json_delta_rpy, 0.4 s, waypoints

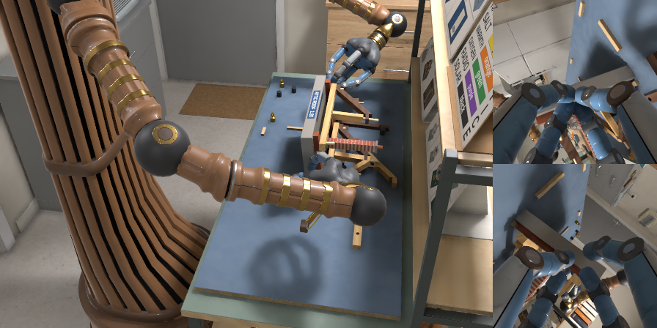R 631 -260 179, -47 78 -41, -7 43 90, 15, tips 0 -13 179, 27 0 179, 0 21 179, -28 0 179. L 633 239 165, -59 -70 -41, -13 58 -80, 4, tips 0 12 178, 13 1 178, 2 -11 178, -12 -1 178. Base. Camera 759 -1334 1052, -21 76 -61, 97 22 -5

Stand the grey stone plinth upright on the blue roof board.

{"right": {"position": {"x": -12.1, "y": 17.5, "z": -5.5}, "rotation": {"roll": -1.2, "pitch": 10.9, "yaw": 1.9}, "grip": 0.00, "thumb": {"thumb_x": 0.0, "thumb_y": 6.5, "thumb_z": 0.0}, "index": {"index_x": -8.8, "index_y": 0.0, "index_z": 0.2}, "middle": {"middle_x": 0.0, "middle_y": -8.8, "middle_z": 0.2}, "ring": {"ring_x": 8.4, "ring_y": 0.0, "ring_z": 0.2}}, "left": {"position": {"x": -23.7, "y": -17.5, "z": 5.3}, "rotation": {"roll": -6.5, "pitch": 4.1, "yaw": -0.1}, "grip": 0.00, "thumb": {"thumb_x": 0.0, "thumb_y": -1.6, "thumb_z": -0.9}, "index": {"index_x": -3.5, "index_y": 0.3, "index_z": -1.9}, "middle": {"middle_x": 0.6, "middle_y": 3.3, "middle_z": -1.8}, "ring": {"ring_x": 3.9, "ring_y": -1.7, "ring_z": -2.0}}}
